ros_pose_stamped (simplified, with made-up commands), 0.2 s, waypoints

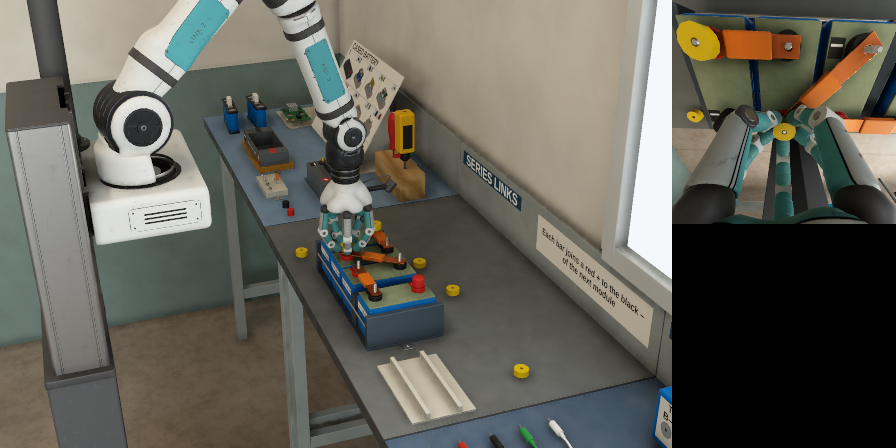R 469 74 969, 0 0 -100, -79 -61 0, 22, tips 0 -18 146, 18 -6 146, 11 16 146, -13 15 146, -18 -6 147. Base. Camera -42 -1555 1858, 26 86 -44, 95 -30 -3
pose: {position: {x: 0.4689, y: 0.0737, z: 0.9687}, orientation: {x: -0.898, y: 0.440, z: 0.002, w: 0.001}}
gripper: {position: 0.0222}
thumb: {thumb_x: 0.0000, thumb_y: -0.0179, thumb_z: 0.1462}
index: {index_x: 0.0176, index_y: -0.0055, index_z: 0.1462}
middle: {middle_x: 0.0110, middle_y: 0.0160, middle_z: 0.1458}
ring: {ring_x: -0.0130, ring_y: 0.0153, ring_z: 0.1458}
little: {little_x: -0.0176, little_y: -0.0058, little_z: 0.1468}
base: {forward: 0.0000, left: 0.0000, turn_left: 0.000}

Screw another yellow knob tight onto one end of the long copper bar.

pose: {position: {x: 0.4685, y: 0.0727, z: 0.9699}, orientation: {x: -0.886, y: 0.463, z: 0.001, w: 0.000}}
gripper: {position: 0.0230}
thumb: {thumb_x: 0.0000, thumb_y: -0.0185, thumb_z: 0.1461}
index: {index_x: 0.0175, index_y: -0.0063, index_z: 0.1461}
middle: {middle_x: 0.0113, middle_y: 0.0154, middle_z: 0.1456}
ring: {ring_x: -0.0122, ring_y: 0.0154, ring_z: 0.1457}
little: {little_x: -0.0177, little_y: -0.0052, little_z: 0.1466}
base: {forward: -0.0001, left: 0.0000, turn_left: 0.000}
